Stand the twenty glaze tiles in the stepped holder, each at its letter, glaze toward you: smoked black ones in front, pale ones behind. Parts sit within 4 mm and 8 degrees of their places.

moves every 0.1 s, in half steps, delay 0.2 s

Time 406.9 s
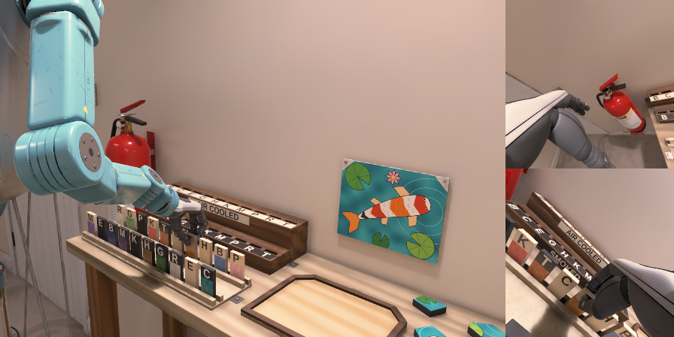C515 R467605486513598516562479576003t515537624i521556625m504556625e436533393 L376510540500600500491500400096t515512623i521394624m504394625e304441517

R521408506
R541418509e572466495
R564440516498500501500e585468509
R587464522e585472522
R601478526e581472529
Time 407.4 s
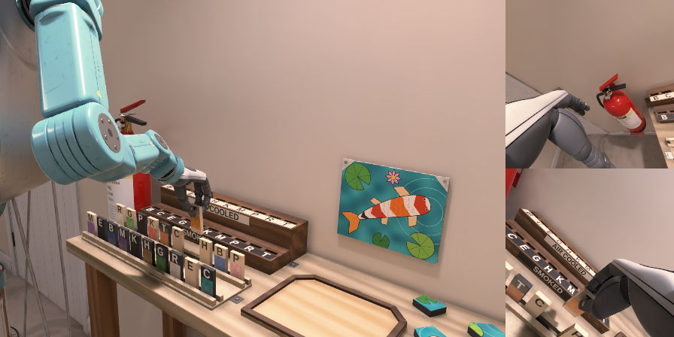C515 R471586487513598516562479576003t515537624i521556625m505556625e447527389 L376510540500600500491500400096t515512623i521394624m504394625e304441517

R603482527e578468532
R603482525
R603484525
R603482525498502499500
R603482525
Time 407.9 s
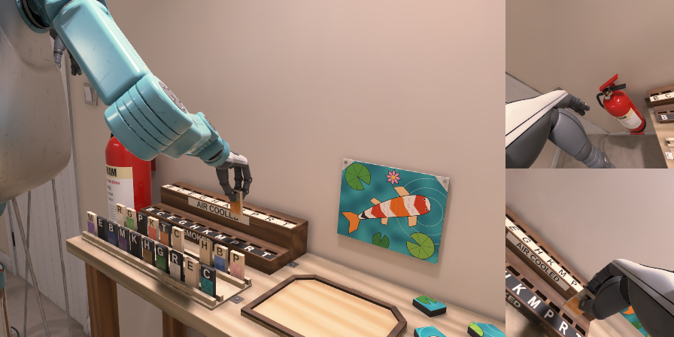C515 R499579494512598515562481576003t515537624i521556625m505556625e471517399 L376510540500600500491500400096t515512623i521394624m504394625e304440517

R597488525
R589498523500500500500
R570516517e538474544
R543536510e517498534
R518540503
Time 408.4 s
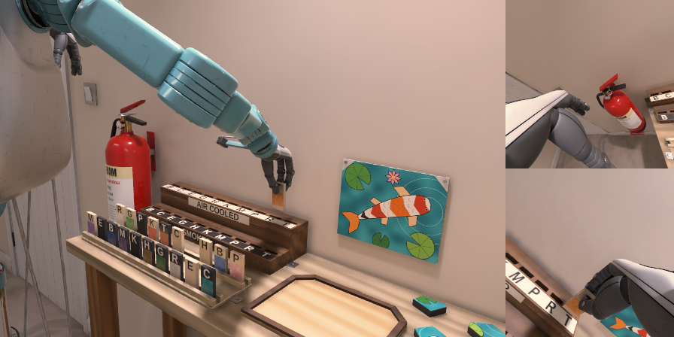C515 R524576500512598514563482576003t515537624i521556625m505556625e485508411 L376510540500600500491500400096t515512623i521394624m504394625e304440517

hold
hold
R498500499
hold
hold
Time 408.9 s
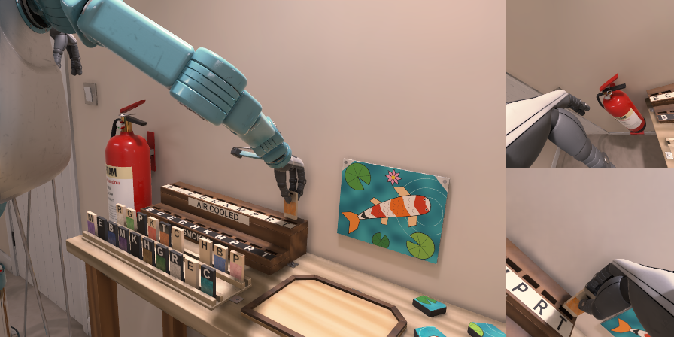C515 R528582501512598514563481576003t515537624i521556625m505556625e485510413 L376510540500600500491500400096t515512623i521394624m504394625e304440517

hold
R500502500
R502506501498498501500
R502510501
R501512502
R499512502
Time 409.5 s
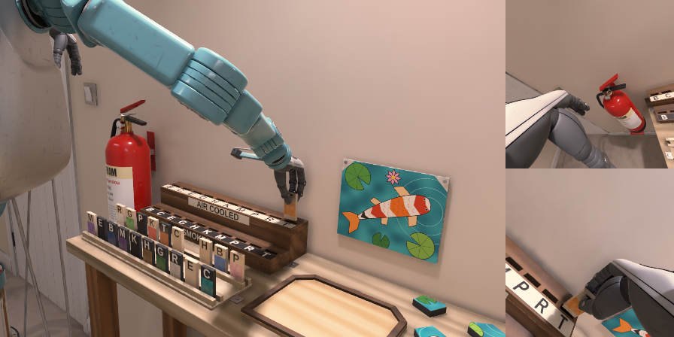C515 R528583501512598513562483576003t515537624i521556625m505556625e486510414 L376510540500600500491500400096t515512623i521394624m504394625e304440517

R500510500
R500512500
R500512500
R500512500
R500512500
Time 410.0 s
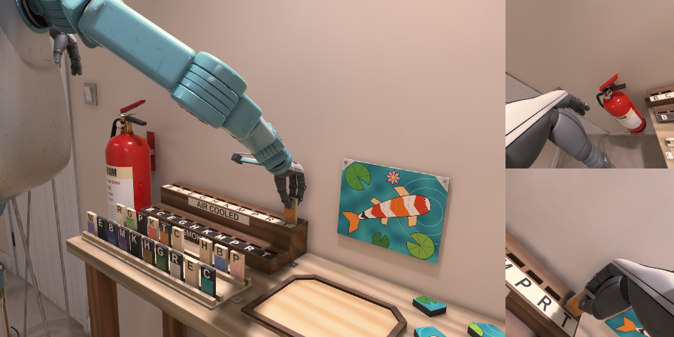C515 R528587502511598513562483576003t515537624i521556625m505556625e485512415 L376510540500600500491500400096t515512623i521394624m504394625e304440517

R500512500
R500510500
R500508500
hold
hold
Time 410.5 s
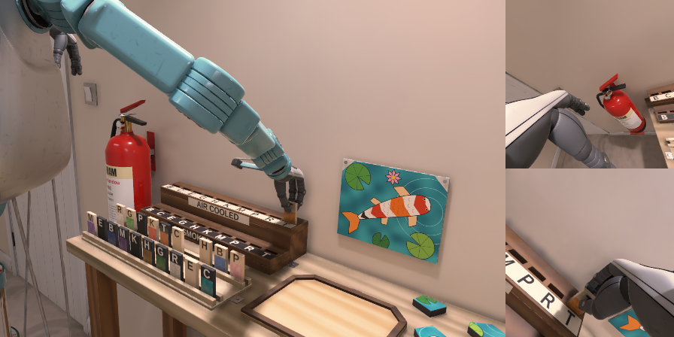C515 R528590502511598513562483576003t515537624i521556625m505556625e484514416 L376510540500600500491500400096t515512623i521394624m504394625e304440517

R499500498t503515495i499490496
Rt501507498i500495498m500497499
R499502498t500499500i500501500m500501500
R498498499
R498482499t500499500i500502500m500502500
